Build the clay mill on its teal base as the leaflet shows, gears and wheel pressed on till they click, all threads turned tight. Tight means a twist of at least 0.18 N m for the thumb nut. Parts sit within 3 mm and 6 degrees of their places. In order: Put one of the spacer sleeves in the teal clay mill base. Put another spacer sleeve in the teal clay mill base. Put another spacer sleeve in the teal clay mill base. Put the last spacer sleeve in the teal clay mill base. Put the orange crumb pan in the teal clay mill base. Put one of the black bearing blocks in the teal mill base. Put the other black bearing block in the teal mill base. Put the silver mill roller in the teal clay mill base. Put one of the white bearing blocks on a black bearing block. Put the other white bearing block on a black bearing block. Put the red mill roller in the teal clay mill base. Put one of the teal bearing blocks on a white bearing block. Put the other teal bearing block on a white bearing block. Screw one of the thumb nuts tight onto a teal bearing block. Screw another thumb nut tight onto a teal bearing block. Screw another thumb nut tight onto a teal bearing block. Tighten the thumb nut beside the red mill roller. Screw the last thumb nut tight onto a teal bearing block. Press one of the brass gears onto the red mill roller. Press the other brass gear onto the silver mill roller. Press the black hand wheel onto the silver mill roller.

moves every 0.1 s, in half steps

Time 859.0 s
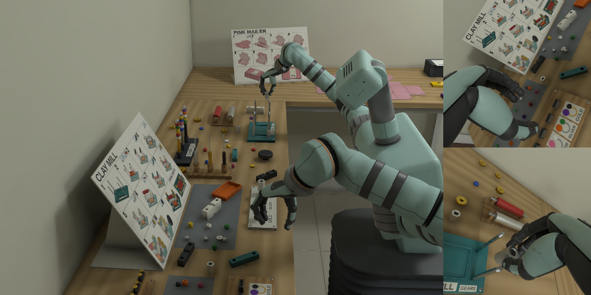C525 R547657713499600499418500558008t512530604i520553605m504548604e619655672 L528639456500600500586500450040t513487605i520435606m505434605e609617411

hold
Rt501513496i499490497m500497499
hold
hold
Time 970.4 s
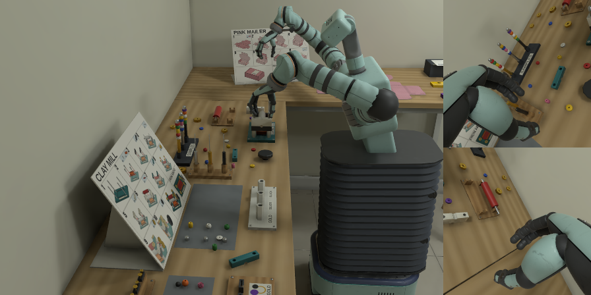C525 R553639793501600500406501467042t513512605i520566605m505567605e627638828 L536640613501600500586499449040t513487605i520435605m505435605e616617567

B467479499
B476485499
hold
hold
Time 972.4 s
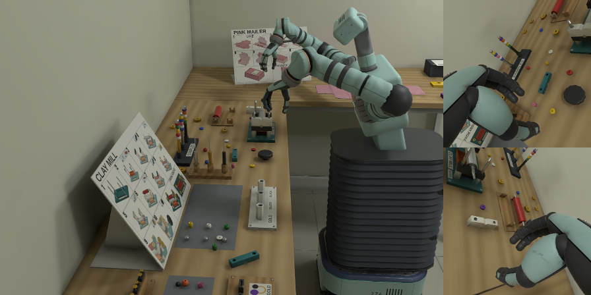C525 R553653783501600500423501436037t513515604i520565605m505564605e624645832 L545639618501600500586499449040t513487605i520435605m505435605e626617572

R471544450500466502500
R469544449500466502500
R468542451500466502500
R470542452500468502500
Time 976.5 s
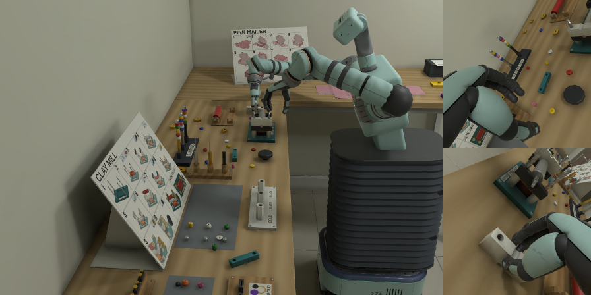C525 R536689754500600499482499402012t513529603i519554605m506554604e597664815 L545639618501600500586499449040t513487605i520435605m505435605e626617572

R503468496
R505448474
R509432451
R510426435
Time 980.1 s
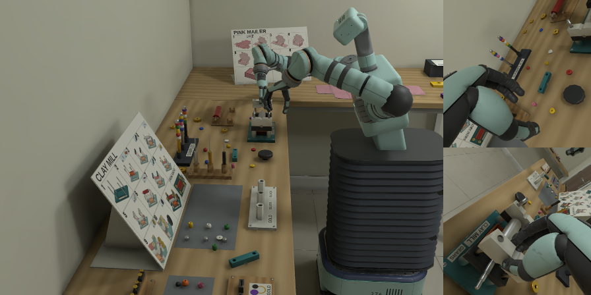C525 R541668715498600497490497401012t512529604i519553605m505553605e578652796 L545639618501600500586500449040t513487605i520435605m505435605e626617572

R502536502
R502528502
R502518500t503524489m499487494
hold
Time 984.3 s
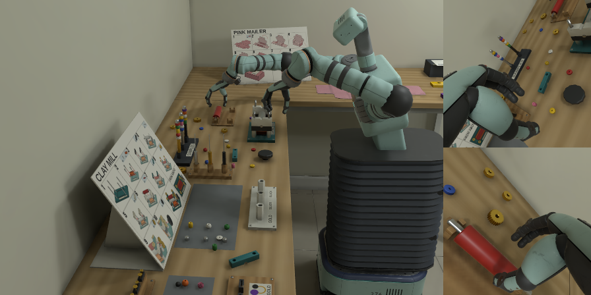C525 R493680744500600499400500510050t512508604i520570605m505570605e574645789 L545639618501600500586500449040t513487605i520435605m505435605e626617572

hold
hold
R502518488502502500500t500504500i500497500m500497500
R502536478t500505500i500495500m500495500
R503536484t500502500i500499500m500498500
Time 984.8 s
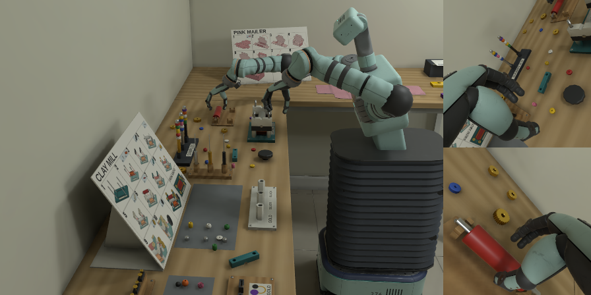C525 R493684741500600500401500511045t512511604i520568605m505568605e573647787 L545639618501600500586500449040t513487605i520435605m505435605e626617572

R503524496t501508500i499496500m500497500
R504510503t500502500i500498500
R504502503t500508499i500495499m500496499
Rt500498500i500499500m500499500
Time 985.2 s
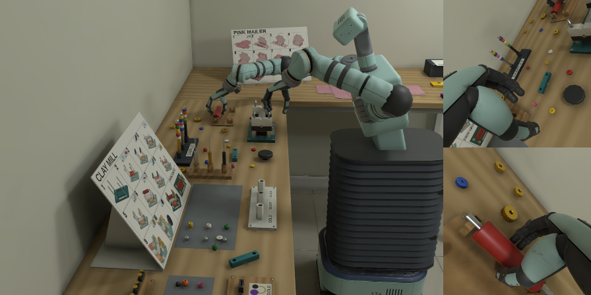C525 R493688741500600500401500511034t513517604i520564605m505564605e573649787 L545639618501600500586500449040t513487605i520435605m505435605e626617572

Ri500501500
Rt500501501i500499501m500498501
Rt500508500i500492500m500492500
Rt500511500i500488500m500488500
Rt500504499i500498499m500498499
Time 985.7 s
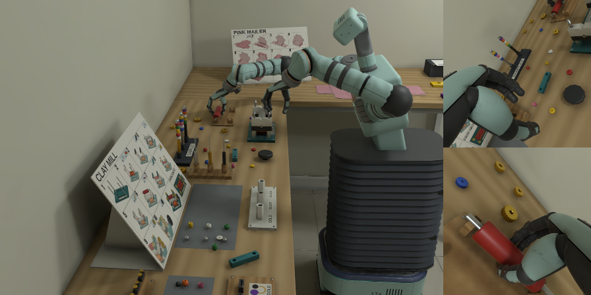C525 R493688741500600500401500511026t513520605i520559606m505559606e573649787 L545639618501600500586500449040t513487605i520435605m505435605e626617572

Rt501512497i499496499m500495498
Rt502523492i498491497m500491495
Rt503528490i498487497m499487495
Rt502526490i499487496
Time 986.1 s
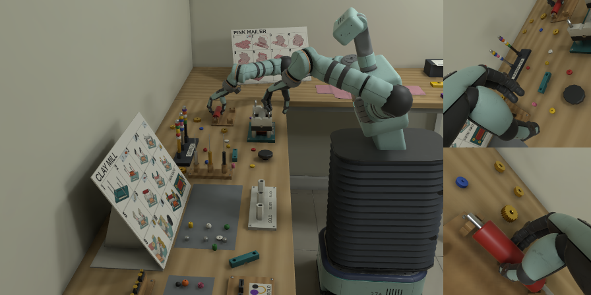C525 R493688741500600500401500511024t513522604i520559605m505559605e573649787 L545639618501600500586500449040t513487605i520435605m505435605e626617572

Rt502527490i499485496m499485495
hold
hold
hold
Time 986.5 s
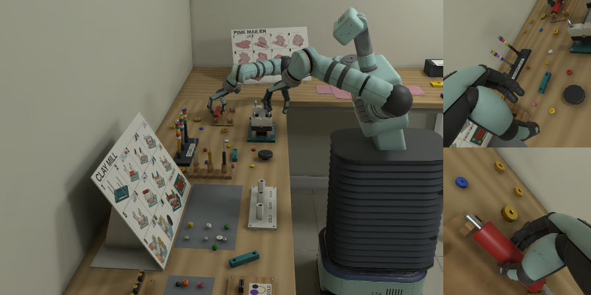C525 R493688741500600500401500511024t513522604i520558605m505558605e573649787 L545639618501600500586500449040t513487605i520435605m505435605e626617572

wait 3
R504494503
hold
R504496501
R504496501
R504488501
R504474501
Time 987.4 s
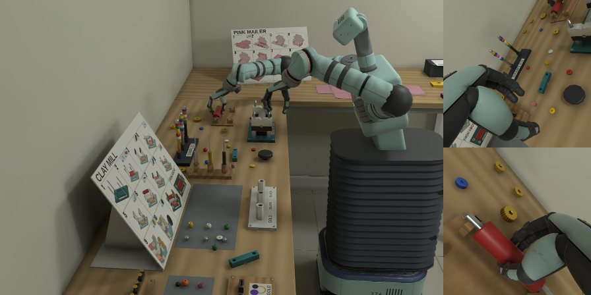C525 R493687741500600500401500511024t513522604i520558605m505558605e573649787 L545639618501600500586499449040t513487605i520435605m505435605e626617572

R516458491
R536446472
R551438459
R558436452
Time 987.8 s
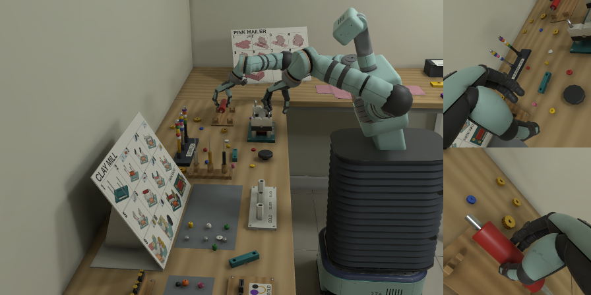C525 R501676734499600500401499511024t513522604i520558605m505558605e573644788 L545639618501600500586500449040t513487605i520435605m505435605e626617572

R561436448
R563438447
R563440445
R563442445
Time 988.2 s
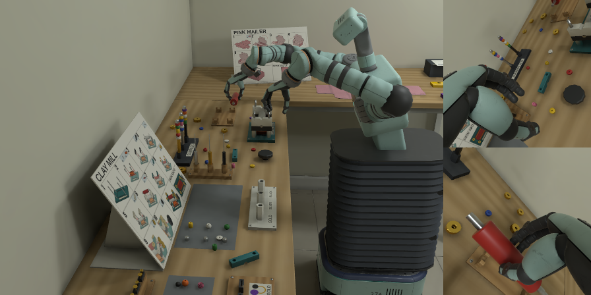C525 R514664722499600500401499511024t512522604i520558605m505558605e573635785 L545639618501600500586499449040t513487605i520435605m505435605e626617572

R566444443
R570448442
R570456440
R573466438
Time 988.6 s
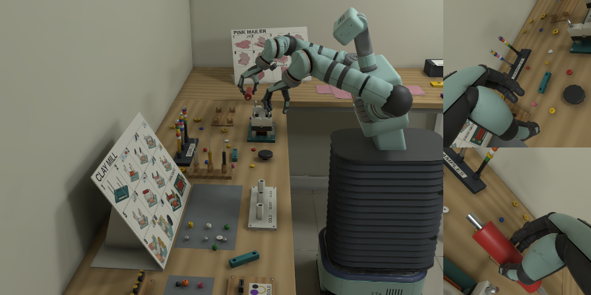C525 R528654709499600500401499511024t512522604i520558605m505558605e573623778 L545639618501600500586499449040t513487605i520435605m505435605e626617572

R568492440
R558528450
R541552467
R521554486
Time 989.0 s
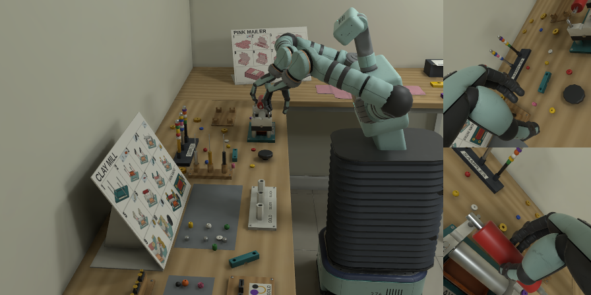C525 R539662699500600501401500511024t512522604i520558605m505558605e573620771 L545639618501600500586499449040t513487605i520435605m505435605e626617572

R509538498
R506514501t504528489
hold
hold
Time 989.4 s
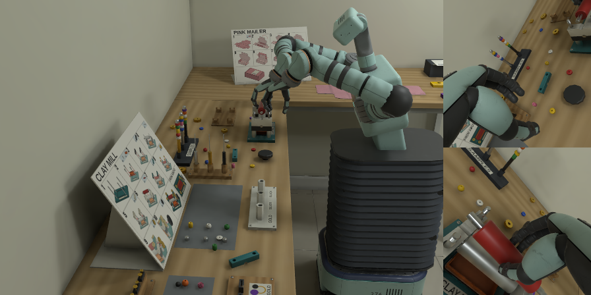C525 R539666699500600500401500511024t513522604i520558605m505558605e572622771 L545639618501600500586500449040t513487605i520435605m505435605e626617572

R502496502
R500498502504498499500
R498500500513496498500
R500502500514498499500
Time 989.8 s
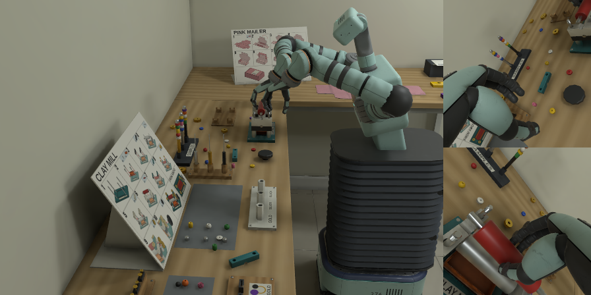C525 R539667699501600506400500509024t513522604i520558605m505558605e572622769 L545639618501600500586499449040t513487605i520435605m505435605e626617572

R502504500e496508489
R504506501e494518497
R504508503e496514499
R504506503
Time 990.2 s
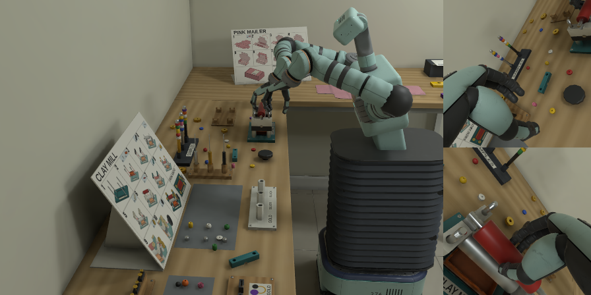C525 R539669699501600508400500509024t513522604i520558605m505558605e571623768 L545639618501600500586500449040t513487605i520435605m505435605e626617572

R504506503
R502506500
R502504500
hold
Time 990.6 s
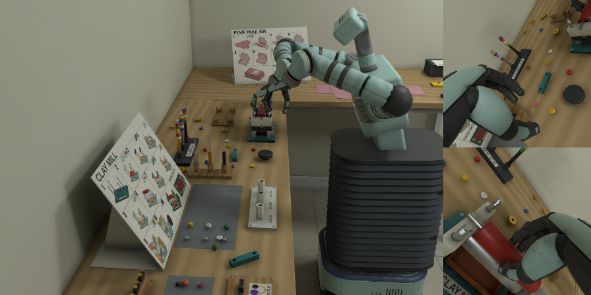C525 R539671698501600508400500509024t513522604i520558605m505558605e571625768 L545639618501600500586500449040t513487605i520435605m505435605e626617572

hold
R502498502t502522493i498489497m500490496 L486518510500494500500t500499500i500501500m500501500
R502496502t500508498i499496499m500496499 L468542518500486500500
Rt500499500i500501500m500501500 L452560526500480500500
